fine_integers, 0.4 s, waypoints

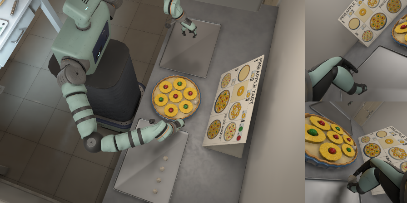R 583 -248 56, 0 0 -100, 60 80 0, 11, tips 12 22 104, 13 55 105, 5 37 59. L 504 242 135, -1 0 -100, -100 0 1, 24, tips 13 -14 105, 13 -65 106, 5 -37 62. Base. Camera 694 -605 1293, -20 34 -92, 94 32 -9
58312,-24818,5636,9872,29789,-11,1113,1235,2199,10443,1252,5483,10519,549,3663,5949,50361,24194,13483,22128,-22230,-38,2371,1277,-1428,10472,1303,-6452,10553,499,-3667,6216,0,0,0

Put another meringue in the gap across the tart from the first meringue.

47673,-13770,7283,3760,31202,-16,0,1245,2511,10325,1257,5160,10448,543,3658,5932,50353,24200,13487,22129,-22232,-35,2317,1329,-1415,10470,1303,-6518,10550,517,-3634,6176,-15,-1,-1
